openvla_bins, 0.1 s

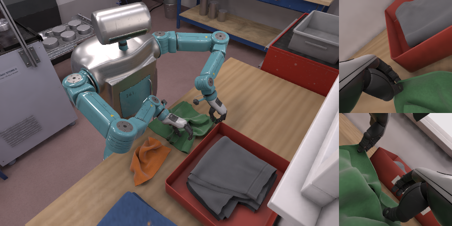R 74 108 1017, 34 76 55, 80 7 -59, 42, tips 15 19 124, 21 76 125, 4 76 126. L 229 37 1077, -9 65 75, -91 -36 20, 0, tips 17 -43 122, 21 -58 125, 4 -56 124. Base. Camera 867, 0 -68 -74

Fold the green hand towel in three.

129 129 127 130 126 129 127 128 127 128 128 129 128 128 129 128 127 122 125 127 131 129 0 128 128 128 128 128 128 128 128 128 128 128 128
